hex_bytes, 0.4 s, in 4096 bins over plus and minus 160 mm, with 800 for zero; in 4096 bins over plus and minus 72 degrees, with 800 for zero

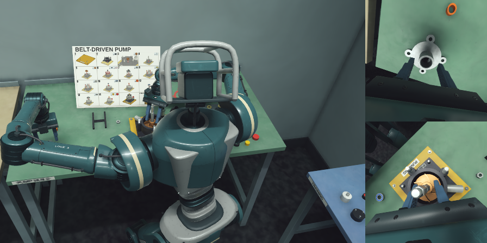R -67 1000 1083, -16 87 -46, -95 -1 32, 39. L -490 999 925, 0 100 1, 92 0 40, 59. Base. Camera 1082, 5 68 73, 100 -7 0

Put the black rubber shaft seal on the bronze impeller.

8D080C5B1800800800A5E800800800800800800779800800800
